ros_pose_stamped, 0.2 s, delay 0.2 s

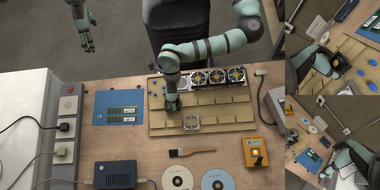R 446 -234 1245, 0 0 -100, 100 0 0, 81, tips 13 -10 103, 18 89 104, 3 90 105. L 554 -16 924, 2 0 -100, -100 -3 -2, 64, tips 12 -1 104, 18 -78 105, 3 -78 105. Camera 932 75 1900, -38 -20 -90, -3 98 -20
right_pose: {position: {x: 0.4464, y: -0.2342, z: 1.2448}, orientation: {x: -0.707, y: -0.707, z: 0.001, w: 0.002}}
right_gripper: {position: 0.0806}
right_thumb: {thumb_x: 0.0126, thumb_y: -0.0103, thumb_z: 0.1033}
right_index: {index_x: 0.0178, index_y: 0.0890, index_z: 0.1043}
right_middle: {middle_x: 0.0034, middle_y: 0.0896, middle_z: 0.1053}
left_pose: {position: {x: 0.5539, y: -0.0160, z: 0.9237}, orientation: {x: -0.716, y: 0.698, z: -0.005, w: 0.008}}
left_gripper: {position: 0.0644}
left_thumb: {thumb_x: 0.0123, thumb_y: -0.0007, thumb_z: 0.1045}
left_index: {index_x: 0.0176, index_y: -0.0777, index_z: 0.1050}
left_middle: {middle_x: 0.0035, middle_y: -0.0777, middle_z: 0.1054}

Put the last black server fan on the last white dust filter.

right_pose: {position: {x: 0.4462, y: -0.2337, z: 1.2450}, orientation: {x: -0.707, y: -0.707, z: 0.001, w: 0.001}}
left_pose: {position: {x: 0.5532, y: -0.0161, z: 0.9160}, orientation: {x: -0.716, y: 0.698, z: -0.006, w: 0.007}}
left_gripper: {position: 0.0648}
left_thumb: {thumb_x: 0.0124, thumb_y: -0.0011, thumb_z: 0.1045}
left_index: {index_x: 0.0175, index_y: -0.0771, index_z: 0.1050}
left_middle: {middle_x: 0.0035, middle_y: -0.0776, middle_z: 0.1054}
